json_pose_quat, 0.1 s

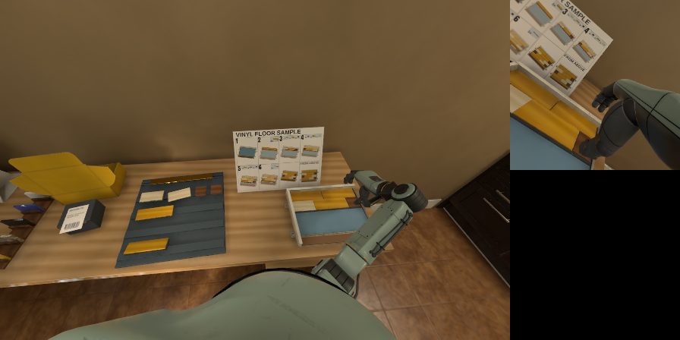R 709 -176 972, 18 9 -98, 86 47 20, 78, tips 19 7 149, 31 105 150, 9 104 150, -13 48 80. Base. Head 23 49. Camera 102 29 1655, 61 26 -75, 39 -92 0
{"arm": {"position": [0.709, -0.176, 0.972], "rotation": [0.056, 0.507, 0.856, 0.086], "gripper": 0.078, "thumb": [0.019, 0.007, 0.149], "index": [0.031, 0.105, 0.150], "middle": [0.009, 0.104, 0.150], "ring": [-0.013, 0.048, 0.080]}, "base": [0.000, 0.000, 0.000], "head": [0.398, 0.848]}

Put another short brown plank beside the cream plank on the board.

{"arm": {"position": [0.687, -0.128, 0.980], "rotation": [0.059, 0.492, 0.864, 0.089], "thumb": [0.019, 0.008, 0.149], "ring": [-0.013, 0.048, 0.079]}}
